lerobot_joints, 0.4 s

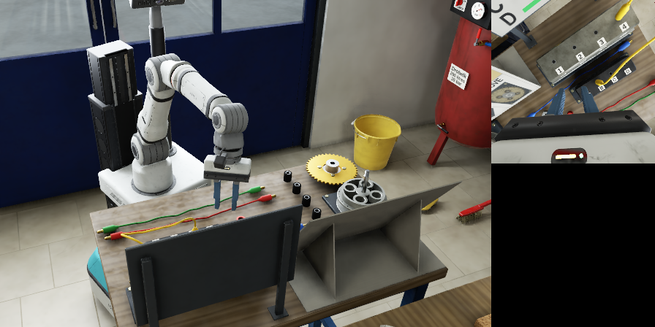R joints 10 20 69 -10 78 40, 637 -141 178, 18 -20 -96, -75 -66 0, 31. Torso joints 301. Base. Camera 1393 -790 1030, -59 55 -59, 67 74 3
{"j1.pos": 10.2, "j2.pos": 20.4, "j3.pos": 69.3, "j4.pos": -9.9, "j5.pos": 77.9, "j6.pos": 39.6, "grip.pos": 28, "t1.pos": 301.4, "forward.pos": 0.0, "left.pos": 0.0, "turn_left.pos": 0.0}

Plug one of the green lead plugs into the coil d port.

{"j1.pos": 9.5, "j2.pos": 15.8, "j3.pos": 73.7, "j4.pos": -2.5, "j5.pos": 84.7, "j6.pos": 24.4, "grip.pos": 28, "t1.pos": 301.4, "forward.pos": 0.3, "left.pos": 0.0, "turn_left.pos": 0.0}
